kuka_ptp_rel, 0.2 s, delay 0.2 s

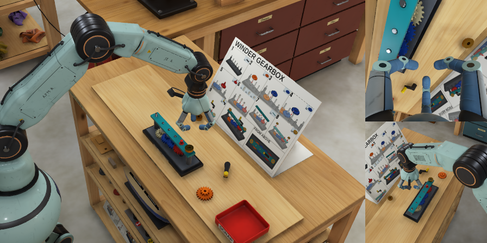R joints 21 36 82 4 55 -15, 525 -199 92, -1 1 -100, 99 -13 -1, 35, tips 0 -26 132, 22 13 132, -22 13 132. Torso joints 279. Base. Camera -288 -1022 1222, 49 53 -69, 75 -66 2

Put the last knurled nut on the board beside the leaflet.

PTP_REL {A1 3.74, A2 -2.89, A3 3.75, A4 0.15, A5 -0.73, A6 -3.88}
GRIP(35.6)
